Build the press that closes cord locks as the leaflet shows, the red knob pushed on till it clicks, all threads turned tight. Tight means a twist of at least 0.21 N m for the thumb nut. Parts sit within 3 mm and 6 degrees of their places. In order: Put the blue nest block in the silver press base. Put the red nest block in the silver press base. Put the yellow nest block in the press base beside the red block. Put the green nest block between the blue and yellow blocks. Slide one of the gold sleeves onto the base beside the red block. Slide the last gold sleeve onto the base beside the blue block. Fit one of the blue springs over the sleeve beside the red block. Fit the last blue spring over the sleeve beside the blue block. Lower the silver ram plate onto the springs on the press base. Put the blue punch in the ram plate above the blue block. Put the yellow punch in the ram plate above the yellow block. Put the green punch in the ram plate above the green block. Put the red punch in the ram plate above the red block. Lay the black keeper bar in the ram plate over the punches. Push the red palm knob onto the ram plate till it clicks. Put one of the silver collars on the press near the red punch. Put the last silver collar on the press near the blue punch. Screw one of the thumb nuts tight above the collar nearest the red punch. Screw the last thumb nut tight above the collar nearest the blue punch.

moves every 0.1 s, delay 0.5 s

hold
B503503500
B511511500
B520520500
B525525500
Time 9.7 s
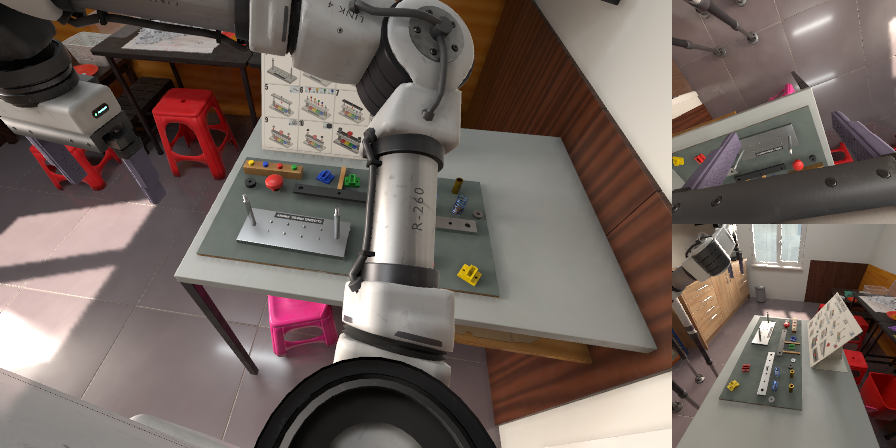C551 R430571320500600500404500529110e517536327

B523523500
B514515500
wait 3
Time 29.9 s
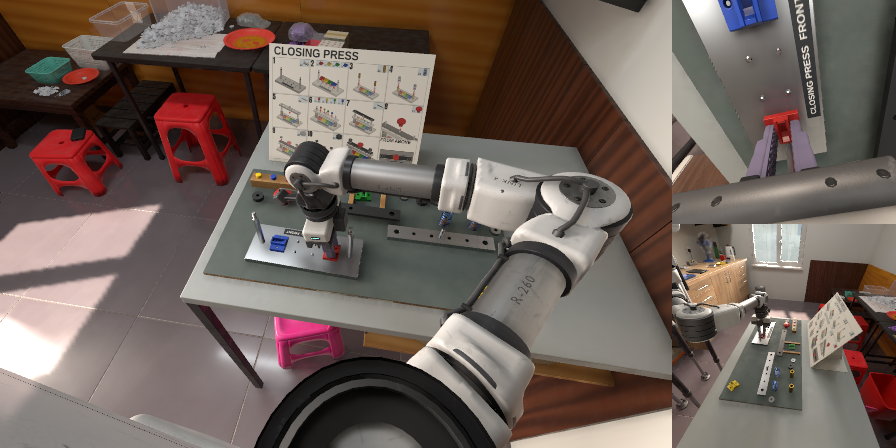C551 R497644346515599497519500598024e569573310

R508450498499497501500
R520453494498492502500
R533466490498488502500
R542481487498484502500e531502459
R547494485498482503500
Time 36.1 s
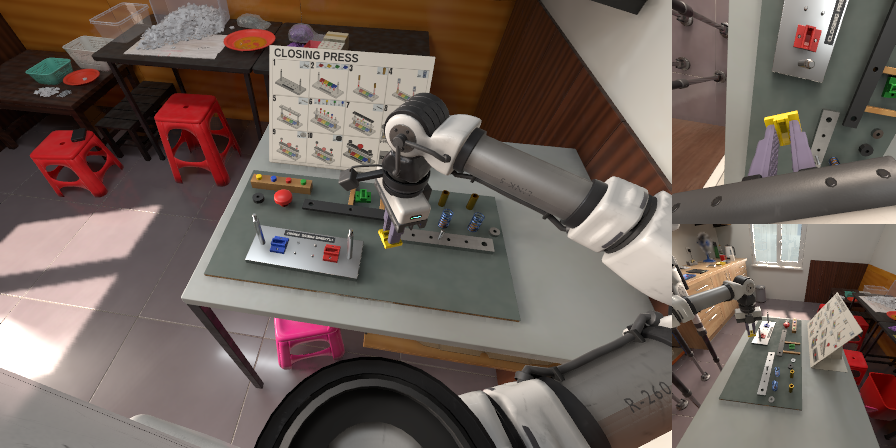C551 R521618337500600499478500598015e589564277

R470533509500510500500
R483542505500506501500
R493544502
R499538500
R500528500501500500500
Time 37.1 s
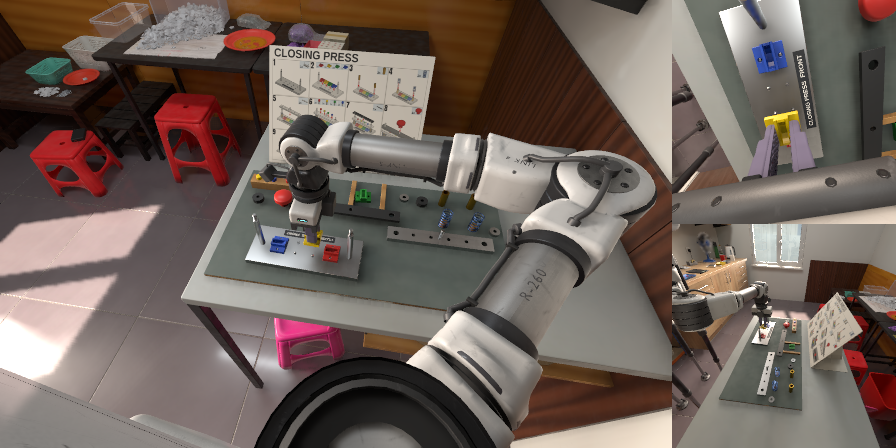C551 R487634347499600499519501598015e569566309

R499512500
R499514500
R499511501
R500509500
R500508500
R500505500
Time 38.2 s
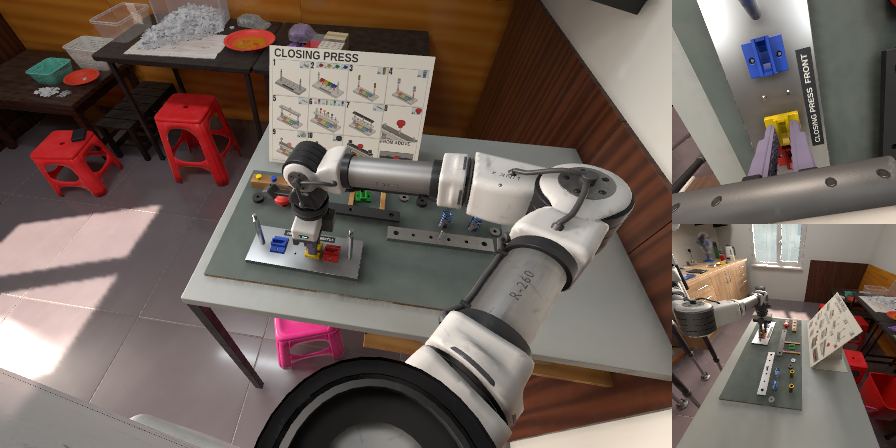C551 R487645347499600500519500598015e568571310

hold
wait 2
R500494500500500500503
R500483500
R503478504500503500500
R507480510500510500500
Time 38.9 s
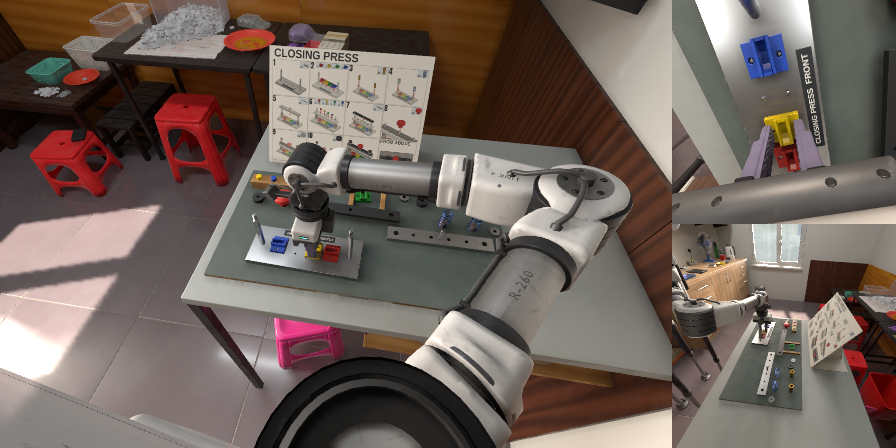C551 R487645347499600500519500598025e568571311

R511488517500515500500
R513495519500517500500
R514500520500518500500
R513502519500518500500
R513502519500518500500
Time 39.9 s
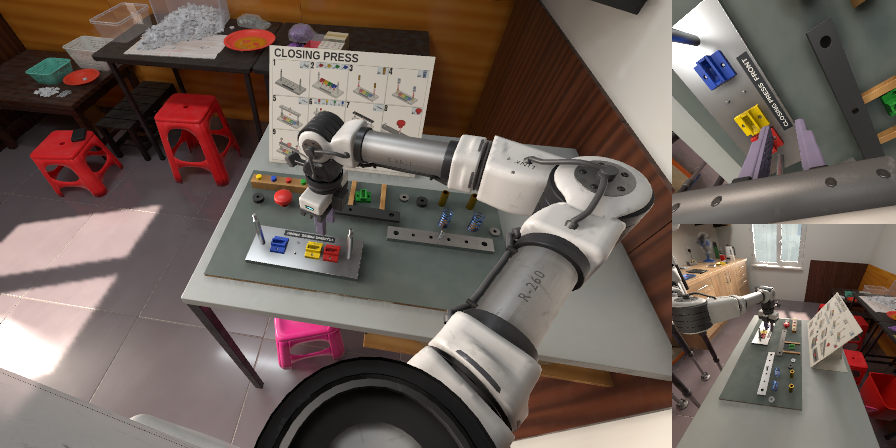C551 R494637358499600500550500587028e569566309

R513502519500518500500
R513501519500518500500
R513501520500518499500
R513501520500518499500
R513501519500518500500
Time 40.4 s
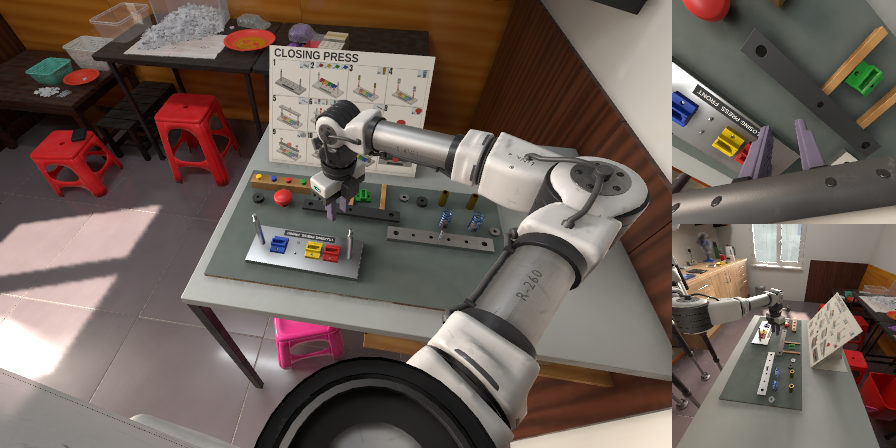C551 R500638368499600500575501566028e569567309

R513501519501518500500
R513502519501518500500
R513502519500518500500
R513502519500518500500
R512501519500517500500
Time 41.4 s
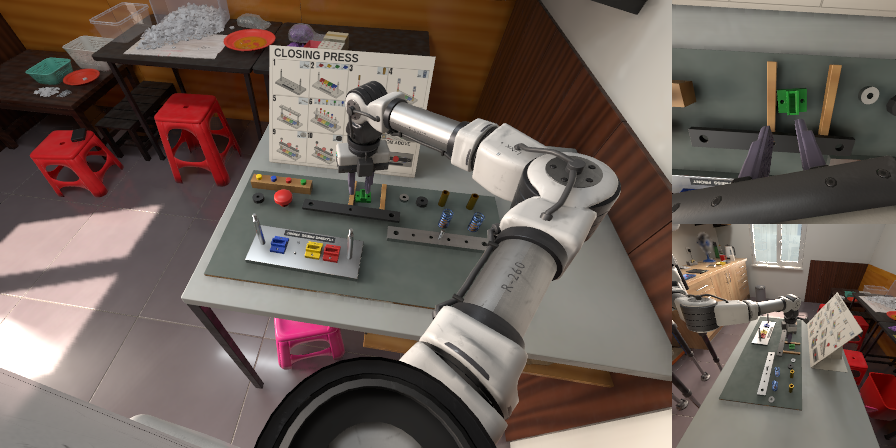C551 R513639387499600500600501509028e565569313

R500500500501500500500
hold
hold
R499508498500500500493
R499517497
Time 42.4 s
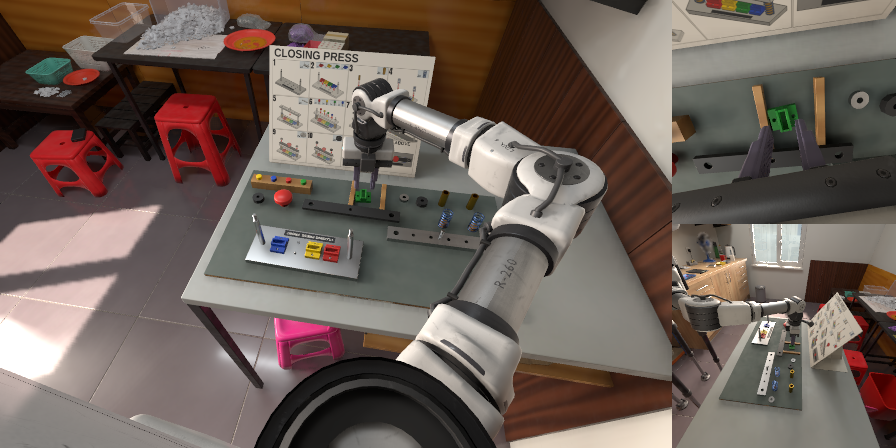C551 R516641392500600500600500494028e563569315

R500500500500500500493
hold
R500500500500500500494
hold
R500499500500500500494
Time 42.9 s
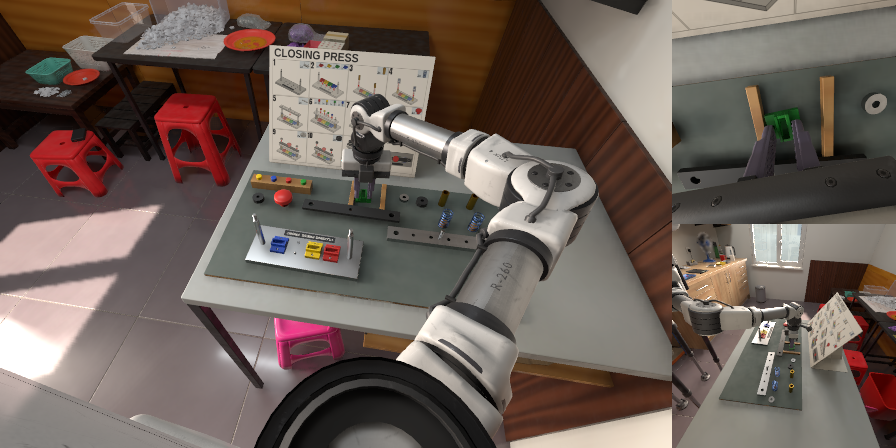C551 R516648391499600500600501494021e563573315

R500489499500500500504
R498479498500498500500
R493477493500492500500
R487482487500486500500
R484489482499483500500
R483494481499482500500
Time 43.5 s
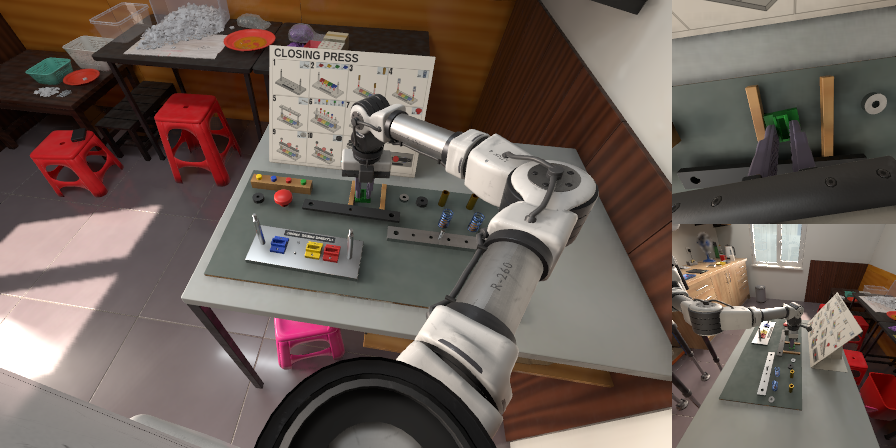C551 R516648391499600500600501494015e563573315

R483496481500482500500e504500496
R483496482500481500500
R483496482500481501500
R482495482500482501500
R483496481500482500500
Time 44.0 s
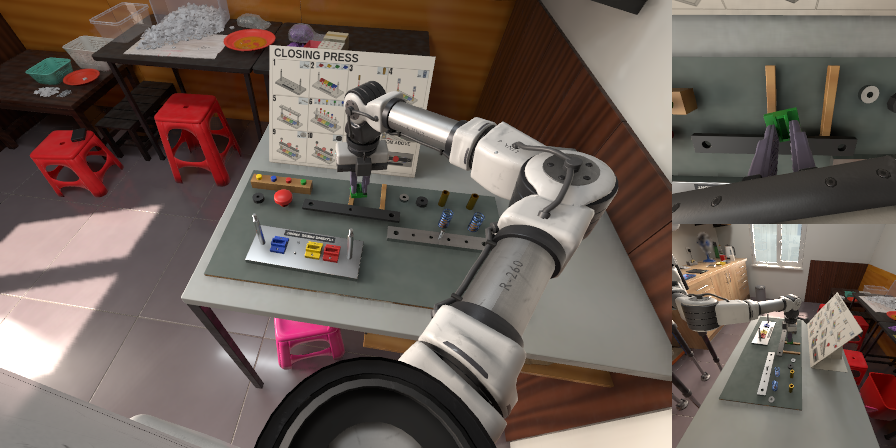C551 R512639386500600500599500510015e565568314

R482495482500482500500
R483496482499482500500
R483496482499482500500
R483496481500481500500
R482496481500481500500
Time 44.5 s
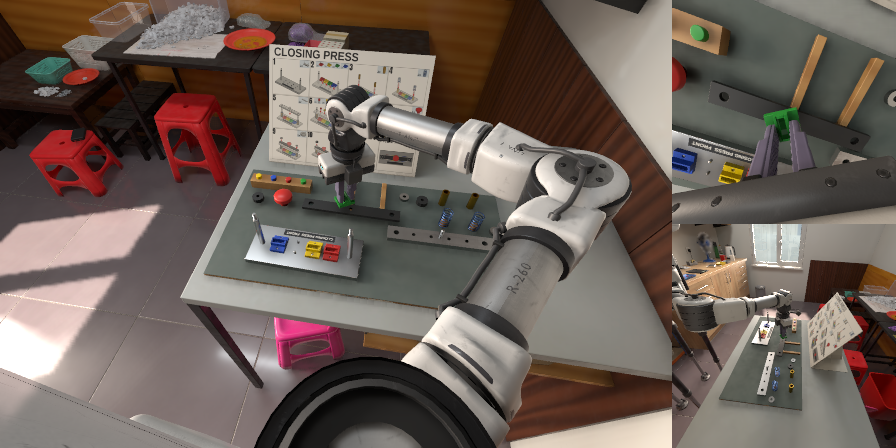C551 R503636377499600500591501542015e566567312

R483496481500482500500
R483496482500482500500
R483495482500482500500
R483495482500482500500
R483496481499482500500
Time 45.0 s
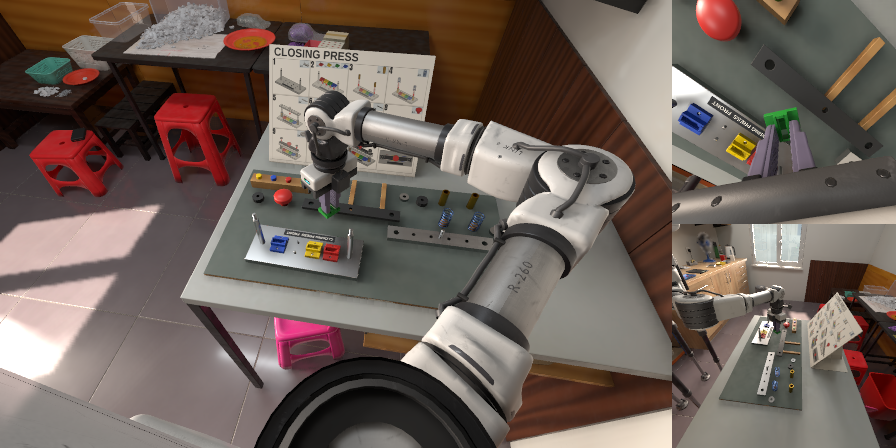C551 R494634368500600500573500568015e566565312

R483497481499482500500
R482501482500482501500
R484507483500483501500
R489515488500488500500
R494519494500494500500
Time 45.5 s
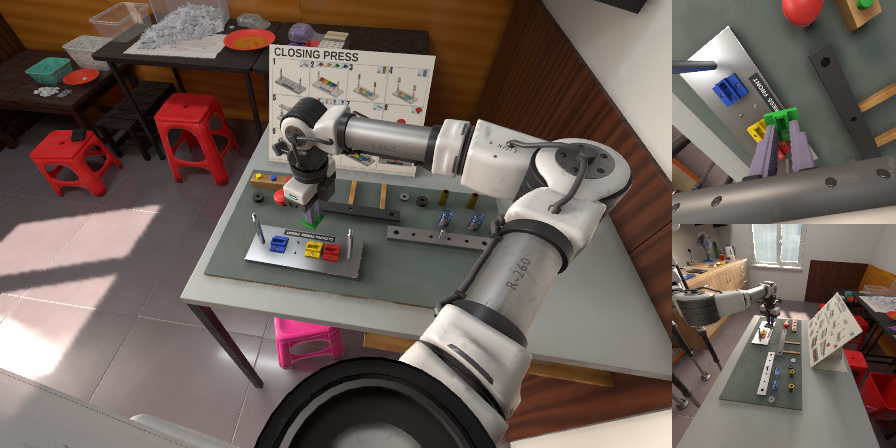C551 R486632358500600500548500588015e564564313

R498515498500498500500
hold
hold
hold
R500505500
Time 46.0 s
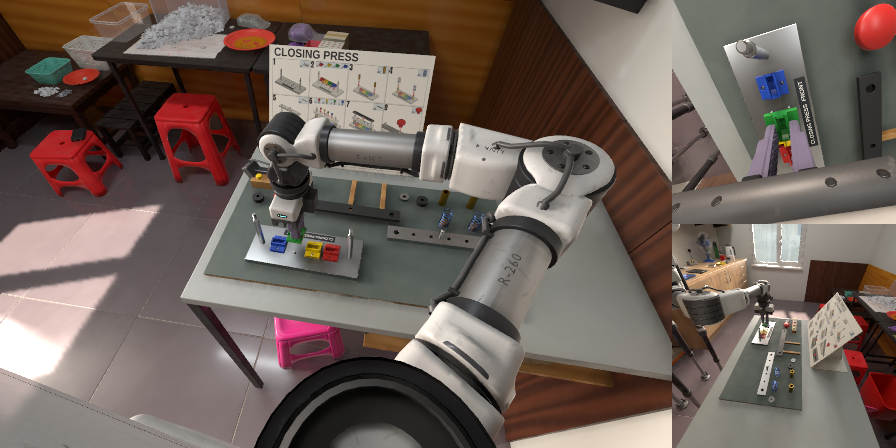C551 R478634350499600500521500598015e562565316

R500510500
R500512500
R500510501
R500508500
R500507500
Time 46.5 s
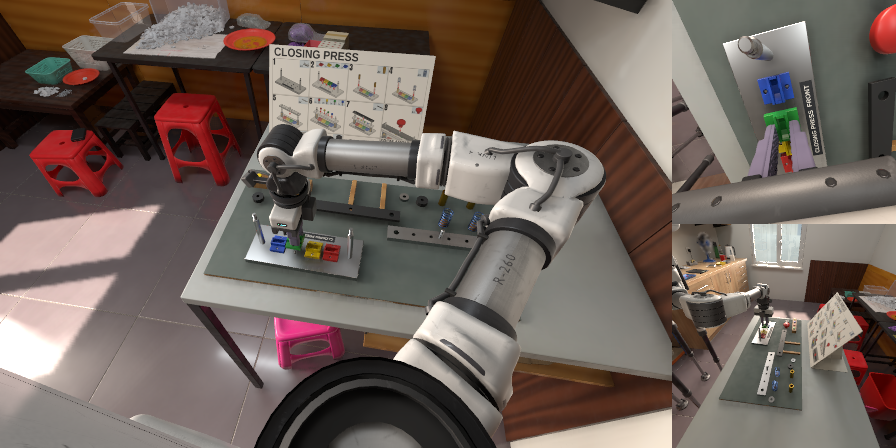C551 R478638349499600500519500598015e562567316

R500504500
hold
hold
R500500500500499500510
hold
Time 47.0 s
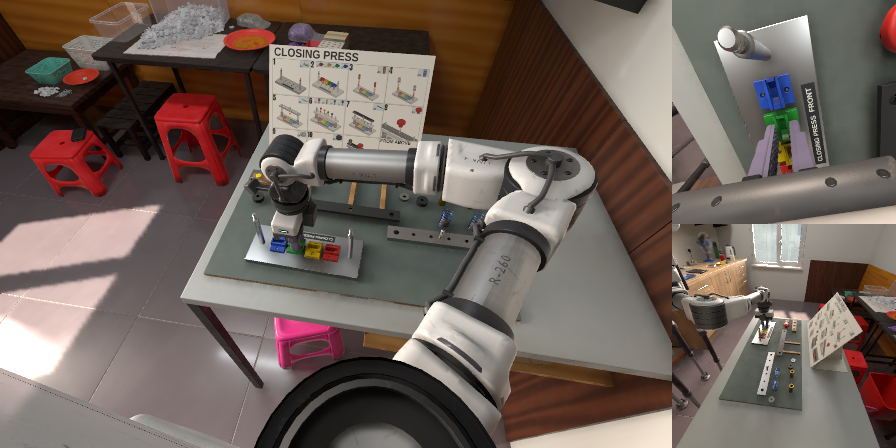C551 R478643349499600500519500598015e561569317

hold
hold
hold
hold
R500498500500500500506
R500488500
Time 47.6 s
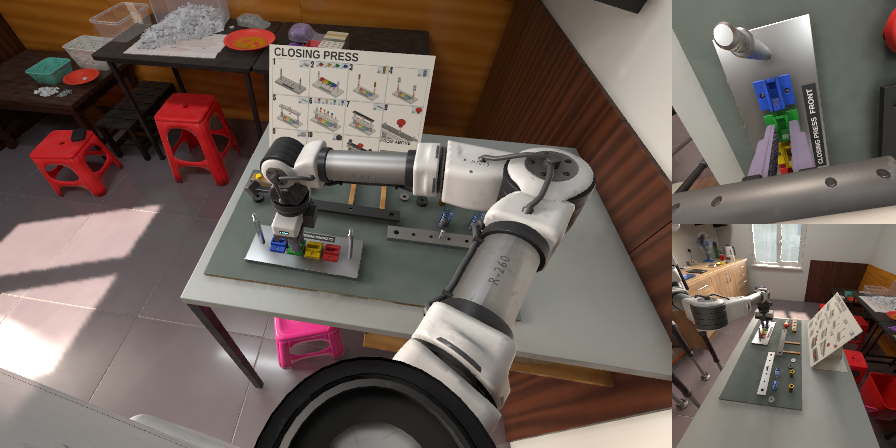C551 R478644349499600500518500598015e561570317

R504478501e504492496
R522478507
R541486513
R554494517
R556497518
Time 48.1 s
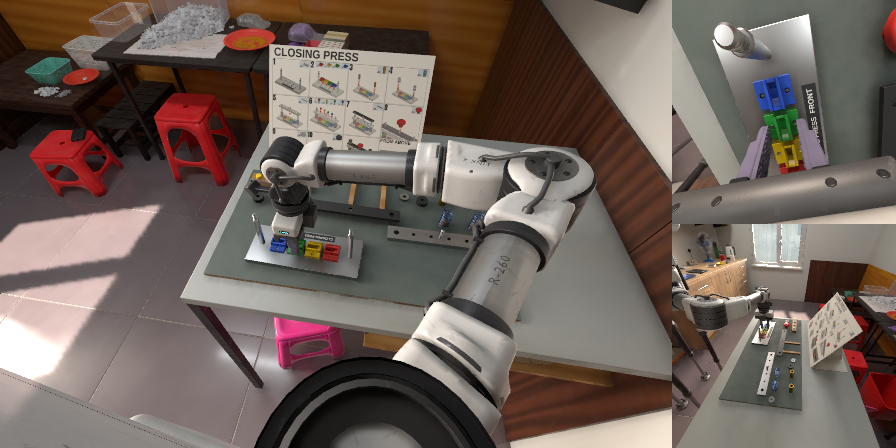C551 R478643349499600500518500598031e561570317

R556499518
R556500518
R557500518
R557500518
R556499518
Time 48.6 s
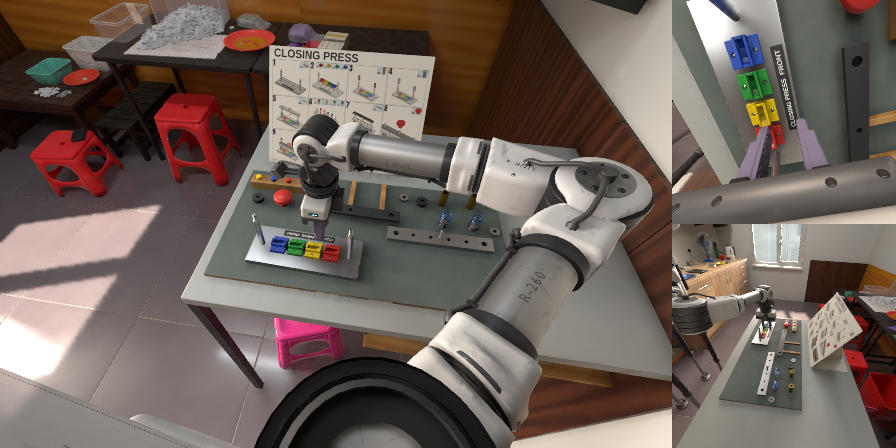C551 R494636354499600500518500598031e569567309

R556499518
R556499518
R556500518
R556500518
R556500518
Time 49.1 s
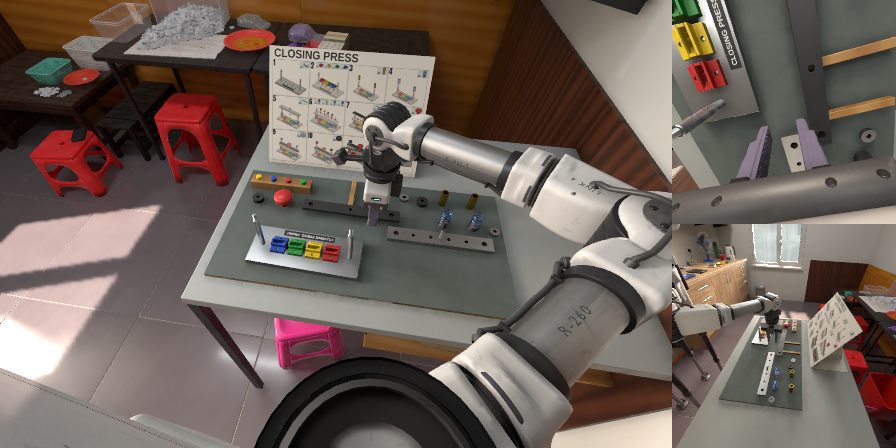C551 R522636364499600500518500598031e580567296

R556499518
R555499517
R554500517
R551500516
R542500514
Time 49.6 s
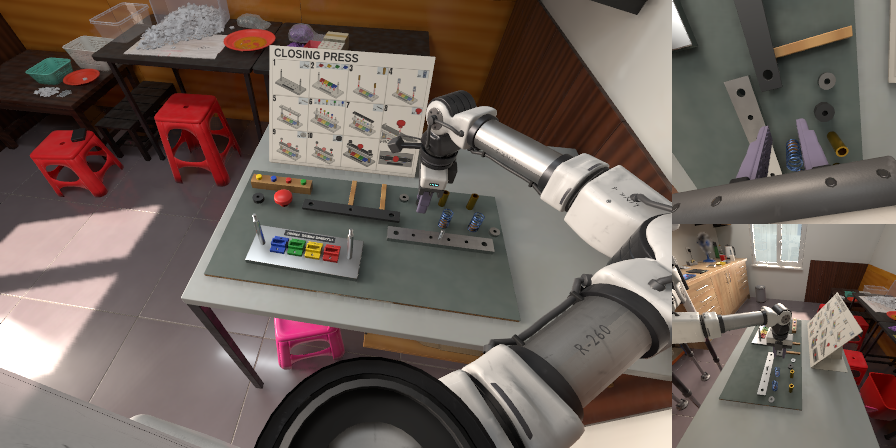C551 R550635373499600500518500598031e584568289

R531499510
R516499506500500499500
hold
R500500500
hold
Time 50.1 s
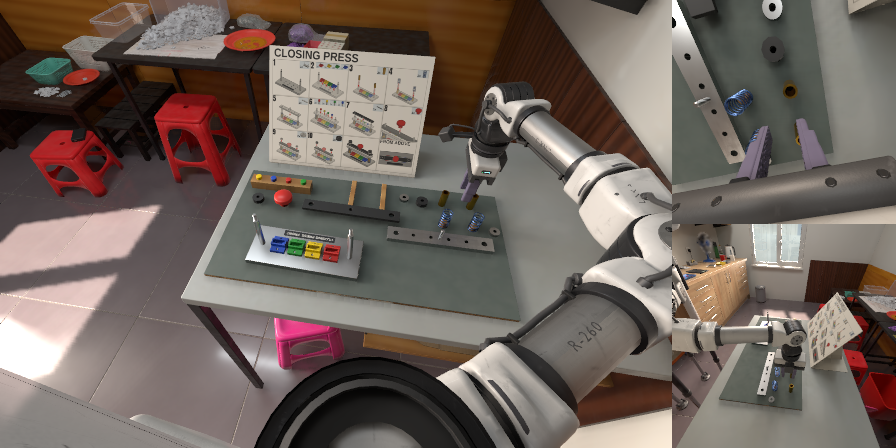C551 R577635382498600500518500598031e583570291

hold
R501510501
R502520501
R501525501
R500521501
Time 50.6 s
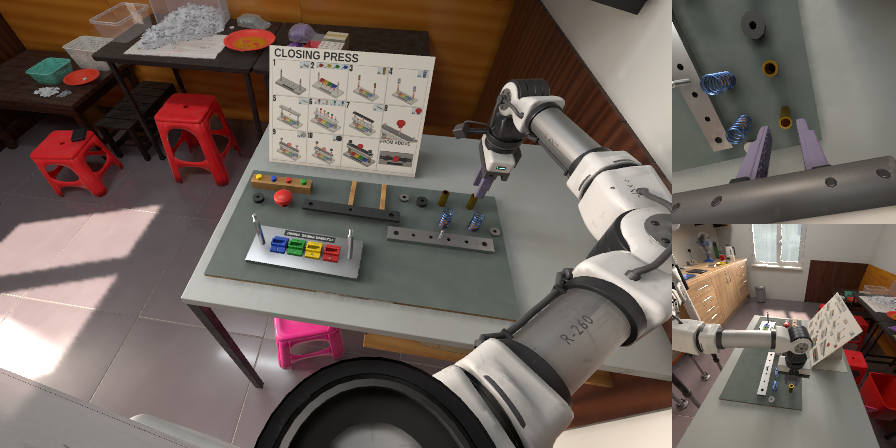C551 R583635384499600500518500598031e582571293

R500512500
R500505500
hold
R500500500500500500493
hold
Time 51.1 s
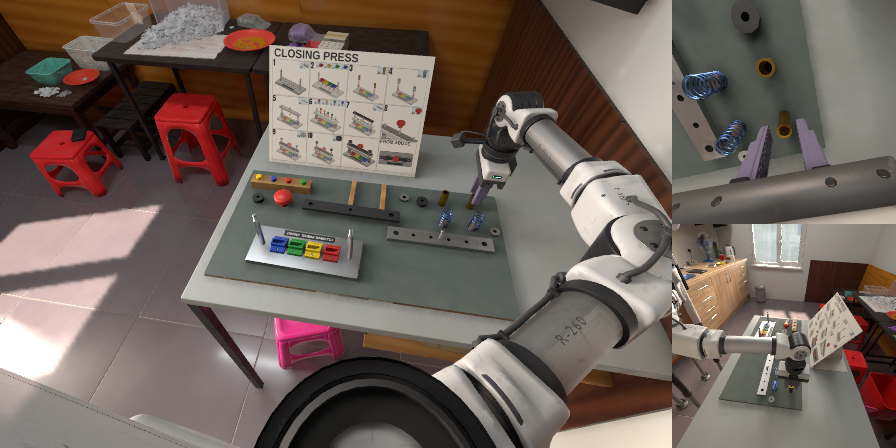C551 R584642384499600500518500598031e581574294

hold
hold
R500500500500500500493
hold
R500500500500500500493
hold
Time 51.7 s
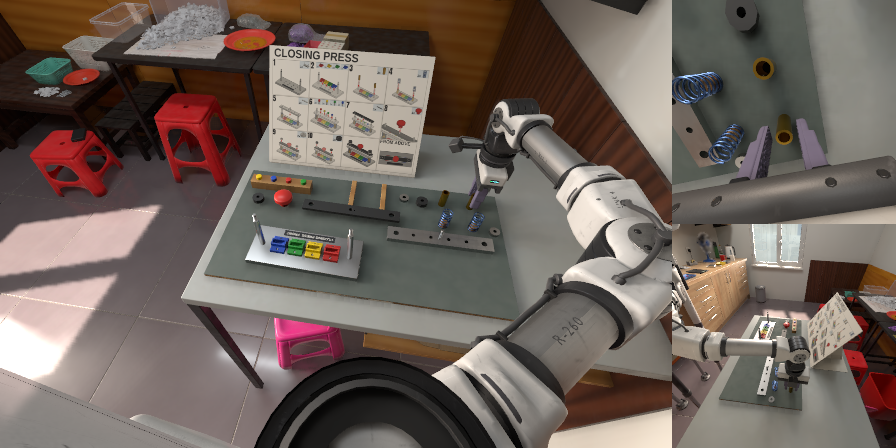C551 R584644384499600500518500598027e581575294

R500498500500500500493
R500489500
R499478500
R493468497
R485465492
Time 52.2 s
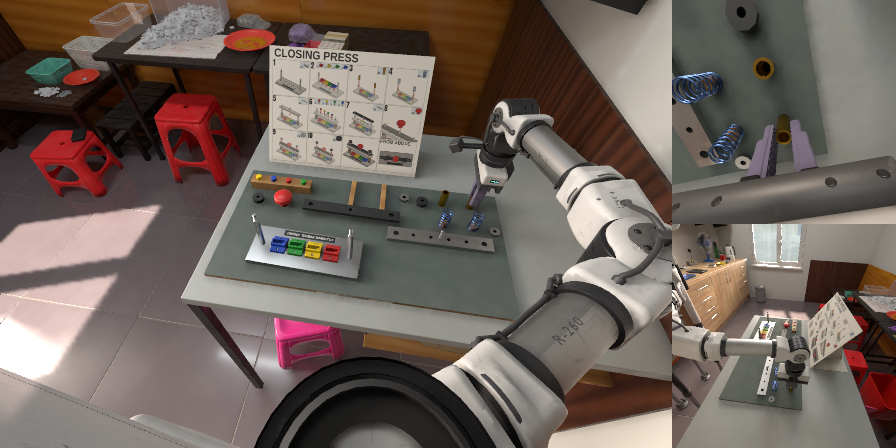C551 R584644384499600500518500598017e581575294

R472469485e507484485
R461476480e508487482
R455481477
R454481477
R453481476
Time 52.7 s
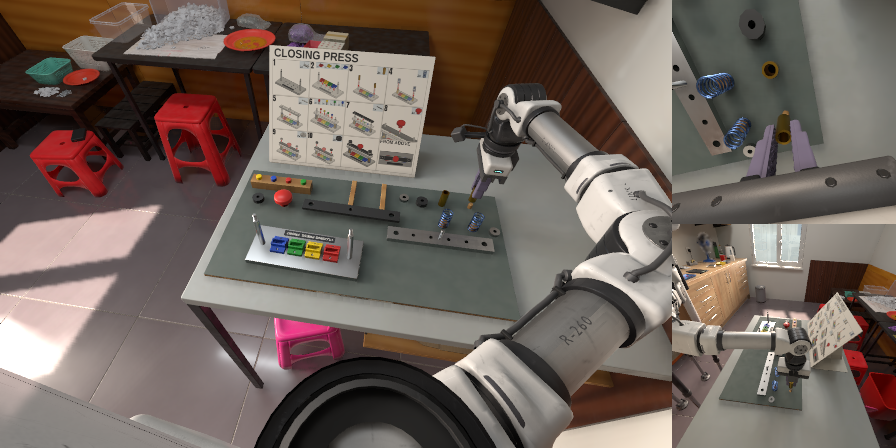C551 R582635383499600500518500598017e582572293

R453481476
R453481476
R453481476
R454482476
R454482477500501501500
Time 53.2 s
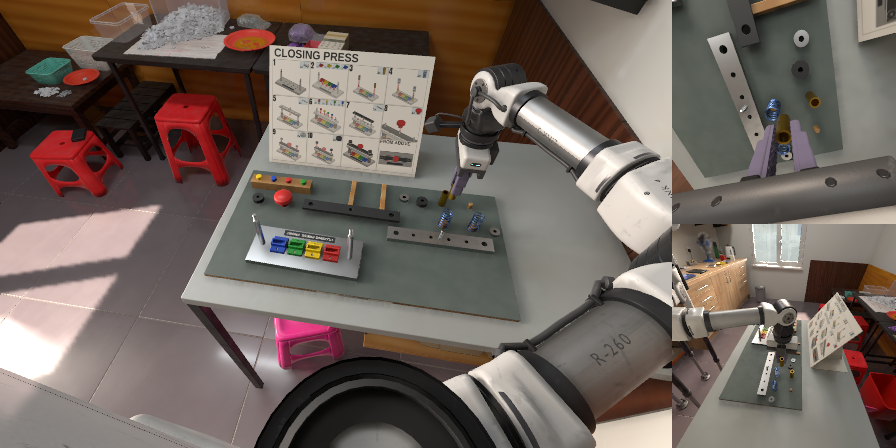C551 R562624373500600500518500598017e585564286

R453481477
R453481476
R453481476
R454482477
R456487478
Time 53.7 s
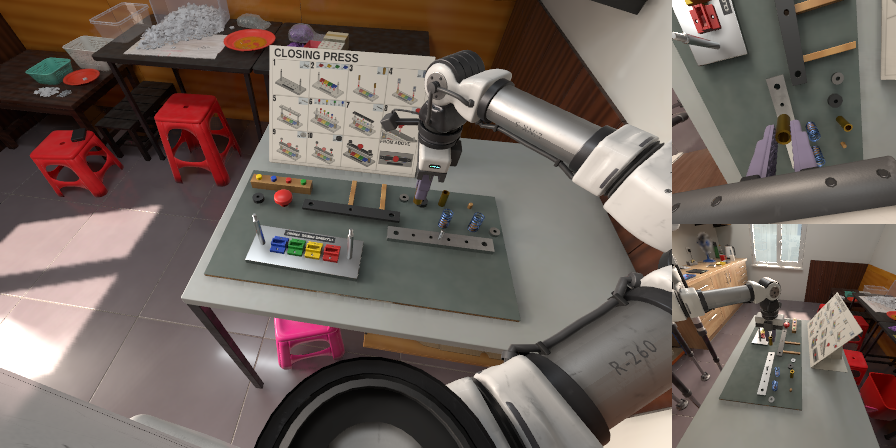C551 R539614360500600500518500598017e585556282

R460495479
R473507486
R487516494
R497514499
R500506500
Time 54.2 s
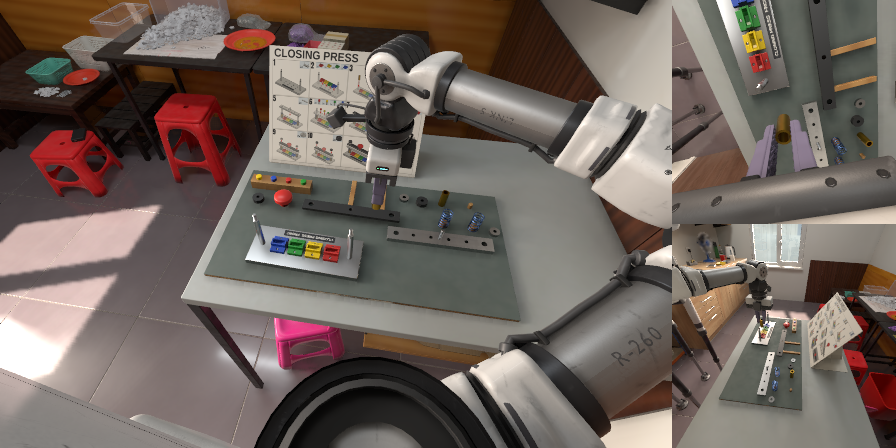C551 R516605348500600500519500598017e582549285

hold
hold
hold
R500508501
R500515501
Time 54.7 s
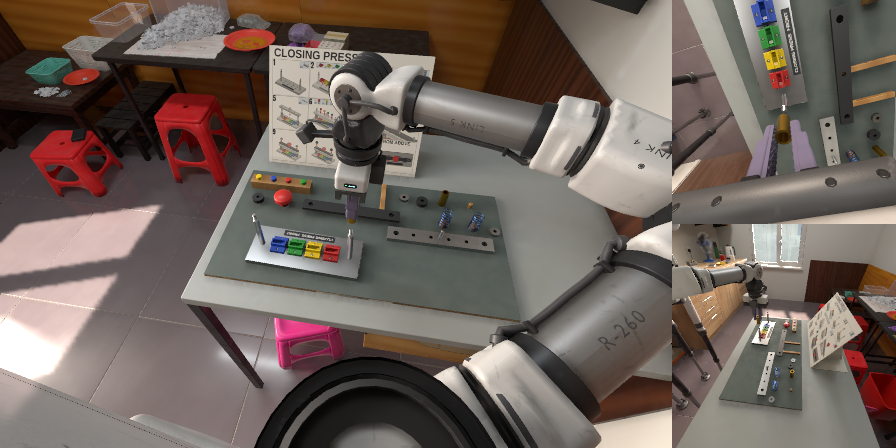C551 R506609343499600500519501598017e579548289

R500518500
R500516500
R499515500
R500516500
R500515500
R500512500
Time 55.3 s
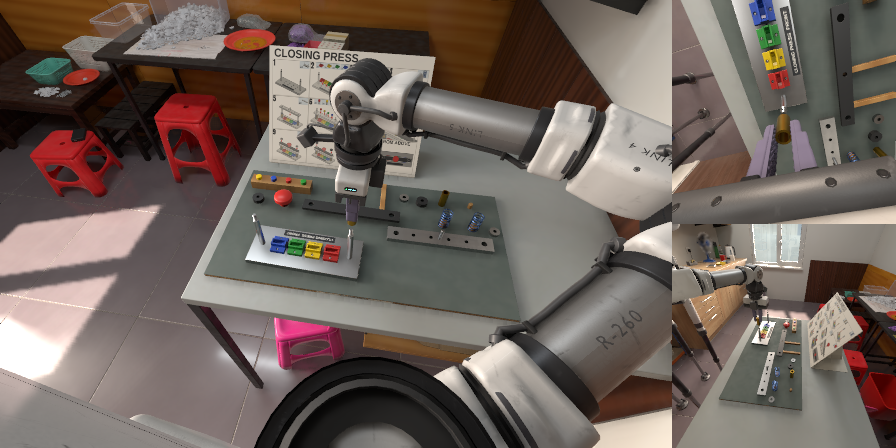C551 R506612344499600500519500598017e579549290

R500506500
R500502500
hold
hold
R500510500
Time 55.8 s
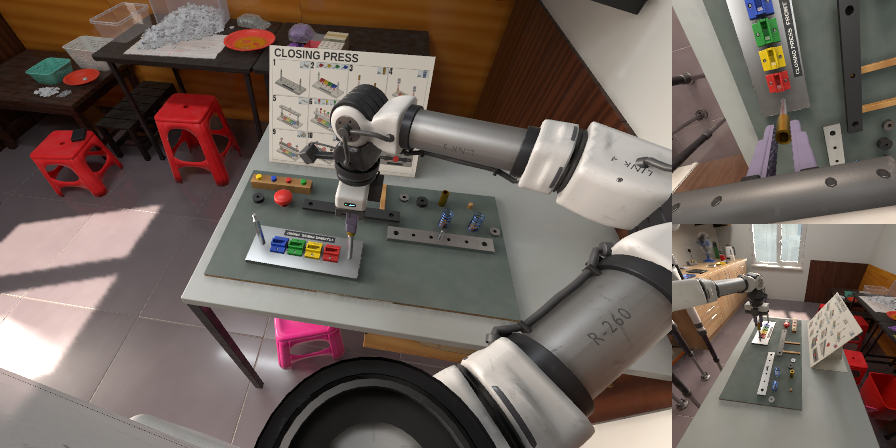C551 R506620344499600500519501598017e580553291

R500521500
R500532500
R500535500
R500532500
R500526500
R500518500
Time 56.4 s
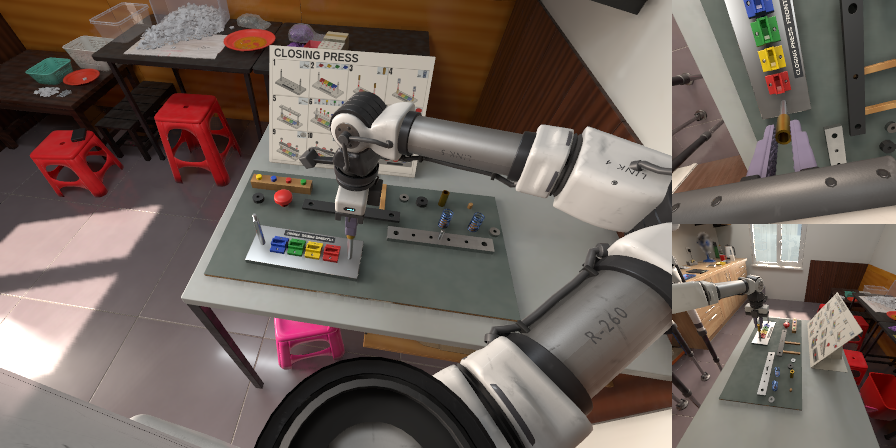C551 R506623344499600500519500598017e580554291

R500512500
hold
hold
hold
R500500500500499500510
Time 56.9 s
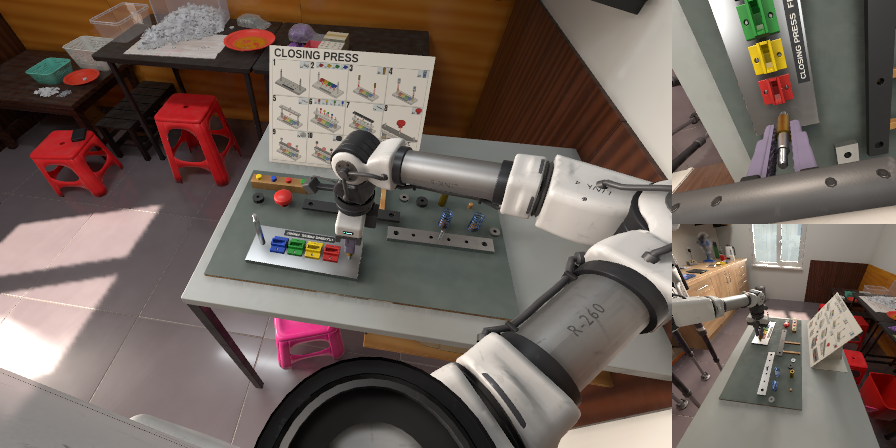C551 R506638344499600500519501598017e580561294

hold
hold
hold
R500494500
R500484500
R500473500
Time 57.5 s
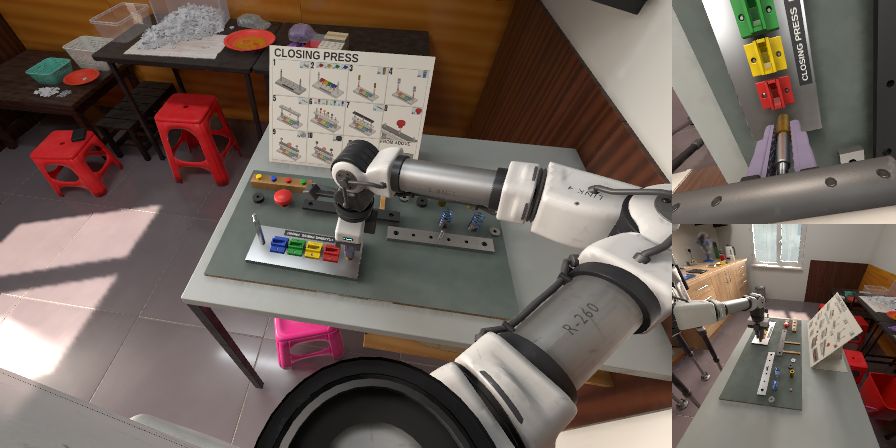C551 R506641344499600500519500598017e580563294

R500468500
R500465500500501500504
R500465500
R506468505500500500500
R517474512
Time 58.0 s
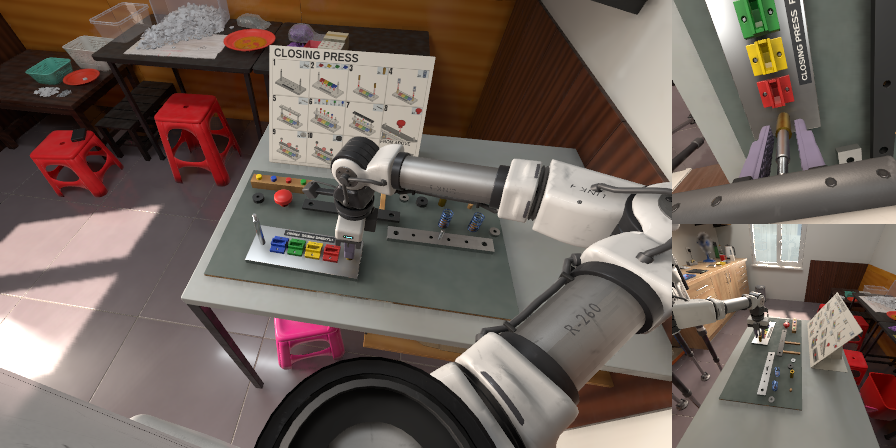C551 R506638344499600500518500598027e580562294

R529485521
R539498527
R544507531
R546510532
R546510531
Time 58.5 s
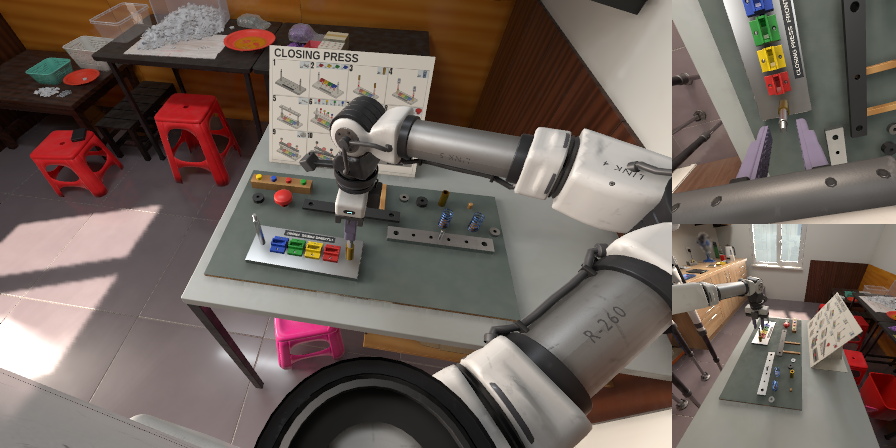C551 R507622344499600500519500598031e580553291

R545509531
R545510532
R545510532
R545510532
R545509532
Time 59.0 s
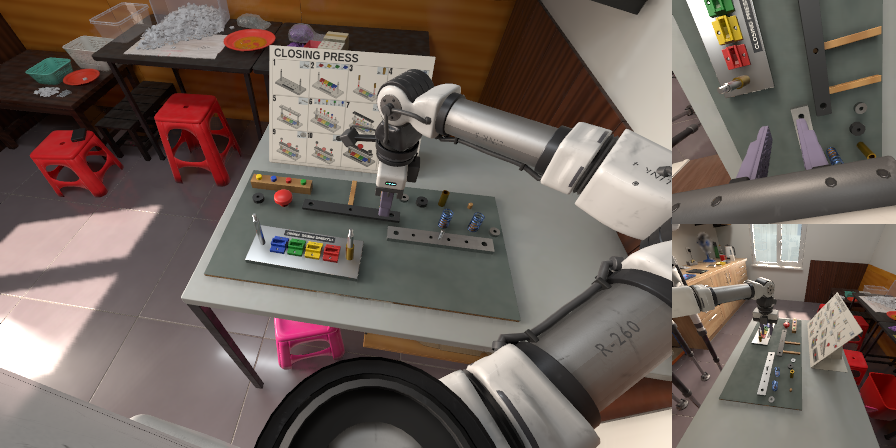C551 R525620358499600500519500598031e582556287

R543511531
R541514529500500499500
R532518523
R519521514
R508518506
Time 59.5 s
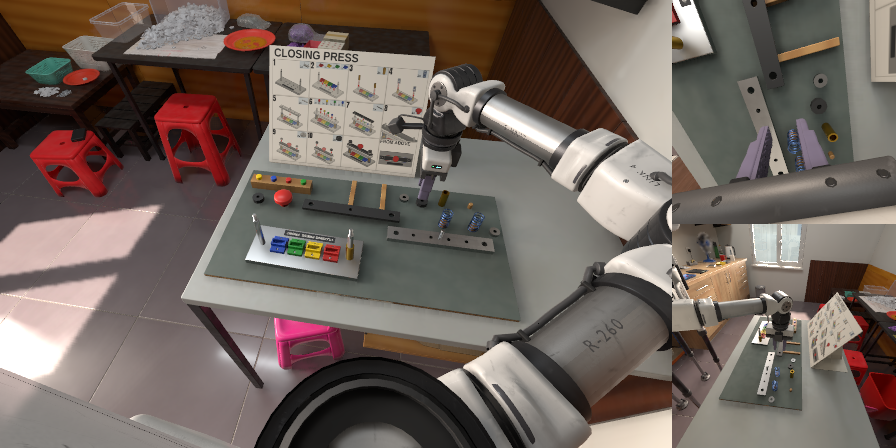C551 R548625374499600500519501598031e582561290

R501509502
hold
hold
hold
R500511500
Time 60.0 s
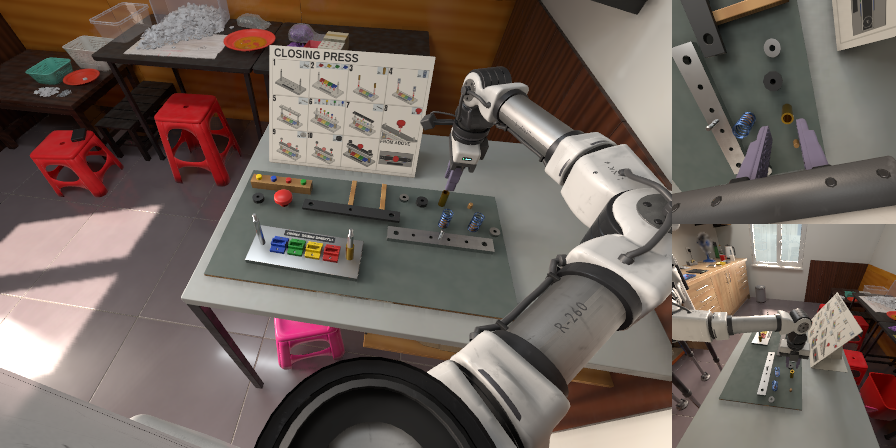C551 R566633386499600499519501598031e579568297

R501521500
R500526500
R500521501
R500512500
hold
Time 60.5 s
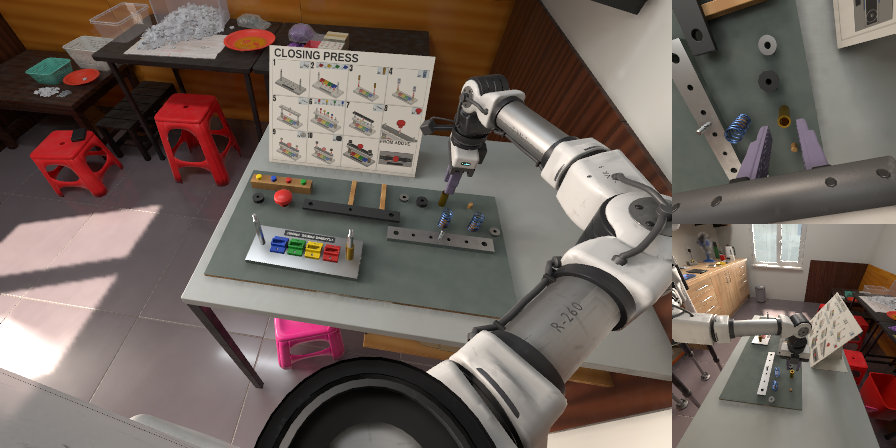C551 R566635387499600500519500598031e579569297

hold
R500500500500500500493
hold
hold
hold
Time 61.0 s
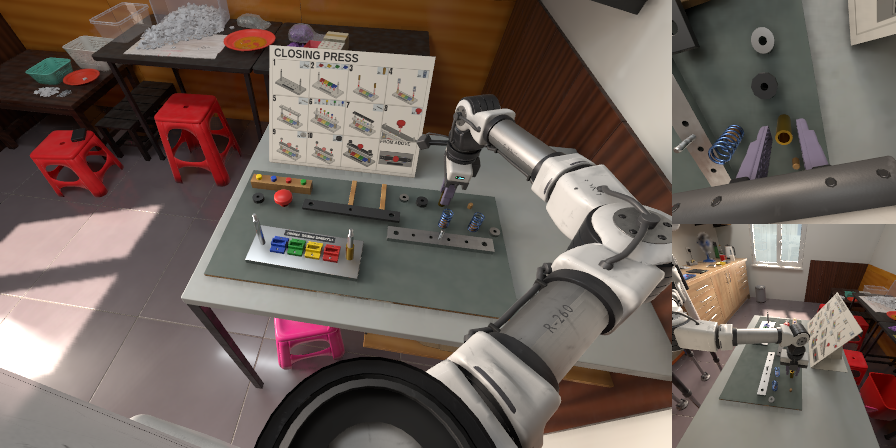C551 R566644387499600500519500598031e579574298

R500500500500500500493
hold
R500500500500500500493
hold
R500498500500500500493
R500489500
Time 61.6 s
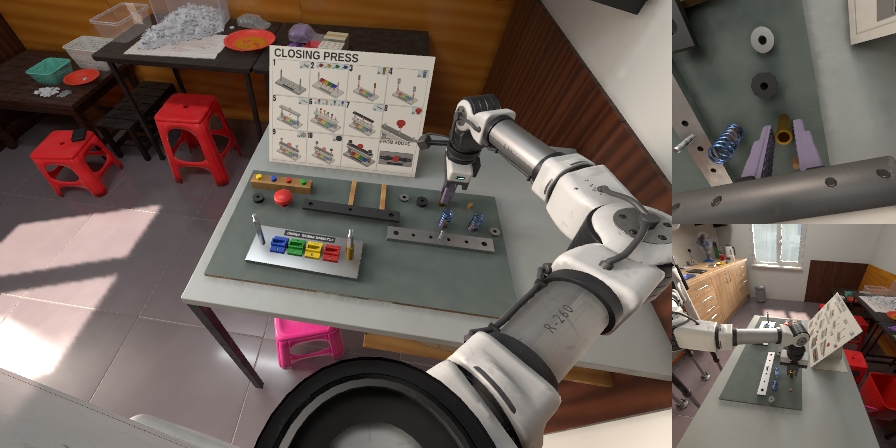C551 R566645387499600500519500598018e579574298

R499478500
R491468497
R481465494
R466471490
R455479487
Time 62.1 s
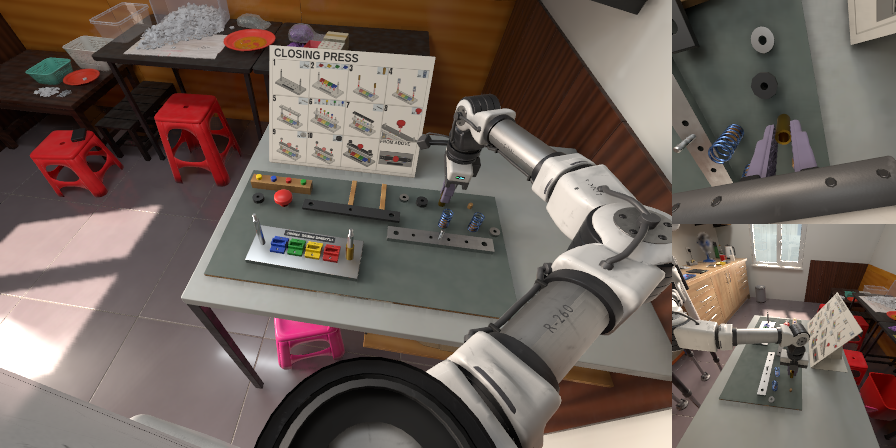C551 R566644387499600500519500598017e579574298

R448484485
R448485485
R447485484
R447485484e494492506
R447485484
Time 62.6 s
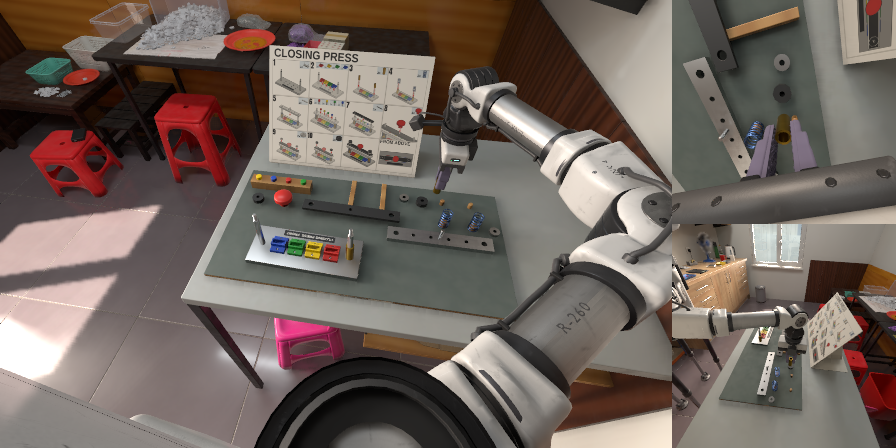C551 R557630384500600500519500598017e579566296

R448485485
R448485485
R448485485
R447485484
R448485484
